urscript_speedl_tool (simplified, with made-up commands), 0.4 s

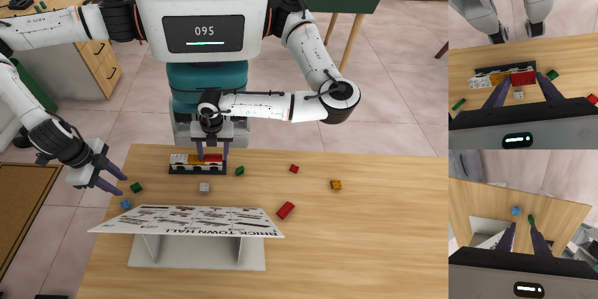R -329 631 288, 20 98 0, 1 0 100, 41. L -34 655 414, 0 100 0, 100 0 -1, 73. Base. Camera 741, 1 83 56, 100 -1 0

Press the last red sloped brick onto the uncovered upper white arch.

right: speedl(in_tool([0.000, 0.000, 0.000, 0.00, 0.00, 0.00]), a=5)
right: rq_move(172)
left: speedl(in_tool([-0.022, 0.035, -0.056, -0.01, -0.01, -0.06]), a=5)
left: rq_move(109)
set_base([0.000, 0.000, 0.000])
